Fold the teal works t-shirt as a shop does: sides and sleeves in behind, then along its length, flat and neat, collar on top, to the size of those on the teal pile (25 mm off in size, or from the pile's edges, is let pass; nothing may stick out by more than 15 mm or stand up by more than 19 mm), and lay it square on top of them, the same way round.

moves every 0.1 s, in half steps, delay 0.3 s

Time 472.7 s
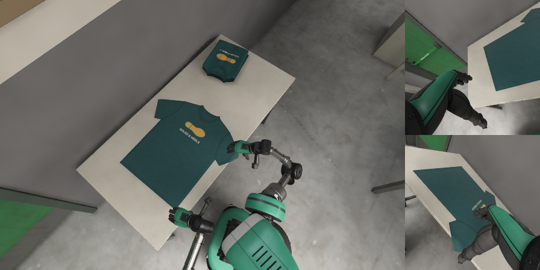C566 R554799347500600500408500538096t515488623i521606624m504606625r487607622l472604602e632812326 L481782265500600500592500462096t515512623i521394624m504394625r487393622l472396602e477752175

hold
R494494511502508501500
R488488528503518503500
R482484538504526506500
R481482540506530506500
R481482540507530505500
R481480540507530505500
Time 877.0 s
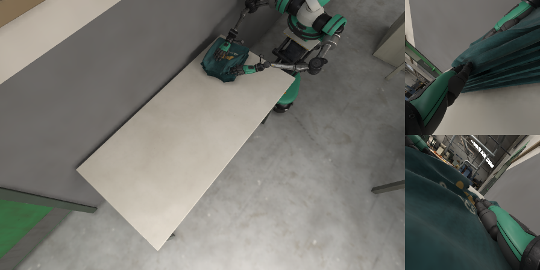C566 R545858573474587459452451427028t550605574i527643597m504653602r482647595l460622585e608819685 L580856534459591499591541502027t556396574i527360600m505350604r482356599l460377586e702804511

L529456496500498489500i499494494r500499499
Rt501499500 L526454499502498488500i499494494e514452486
L525452502502496488500e508452490
Rt500499500 L521452507500496489500
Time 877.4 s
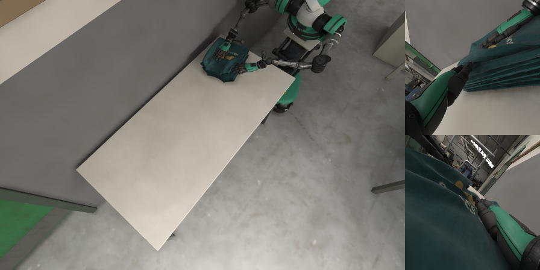C566 R545858573474587459453451427028t551606574i527643597m504653602r482647595l460623585e608819685 L586847532465594498594535503027t556396574i528361601m504348603r482355598l460377586e706796507

L515454512500496489500
Rt499501501l500500501 L512454515500496487500
Rt498501501 L509456516500496487500
Rt499500500 L507458515500496487500
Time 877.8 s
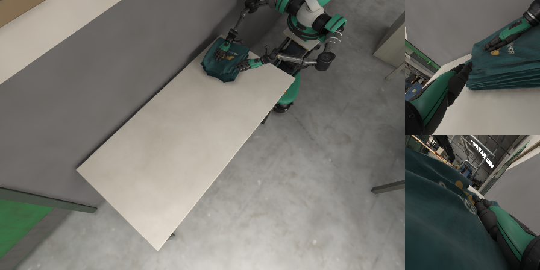C566 R545858573474587459453451427029t551605574i527643597m504653602r482647595l460623585e608819685 L591837533473596498596527505030t556396574i527357597m504347602r482355597l460377586e707787506

Rt500499500 L505462515502496488500
Rt502499500i501499502 L503466516502496488500
Rt502499500 L503470516502496490500e488472510
Rt499500500l501500500 L502474511501498492500
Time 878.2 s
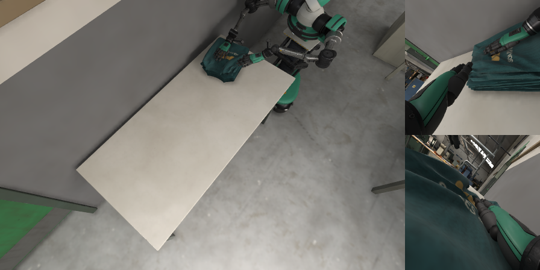C566 R545858573474587459453451427028t550606574i527643597m504653602r482647595l460623585e608820685 L594828536481598498598519508030t556396574i527356597m504347602r482355597l460377586e705781507

Rt499500500i500499500m500499501l501500499 L502484507
R500510500t499501500
Rt499501500i500501499
Ri500500499
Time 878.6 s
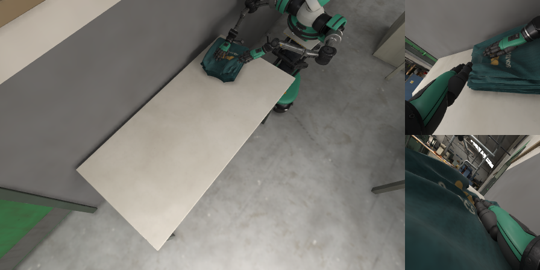C566 R545858574474587459453451427029t550605574i527644597m504653602r482647595l460623585e608819685 L595822540488599499599512510030t556396574i527356597m504347602r482355597l460377586e703777509

Rt501499500i500501499
Ri500500499l500499501
Ri500498501
Rt500500501i500497502l499499501
